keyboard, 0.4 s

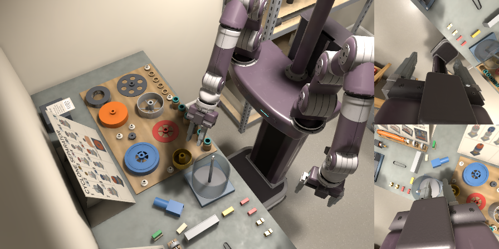R 39 1004 626, -26 83 -50, -88 0 48, 31. L 416 992 414, 0 100 -1, -90 0 44, 94. Base. Camera 1313, 1 82 57, 100 -1 0

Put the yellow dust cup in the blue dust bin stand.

R> a9 f69 w32 e3 z12
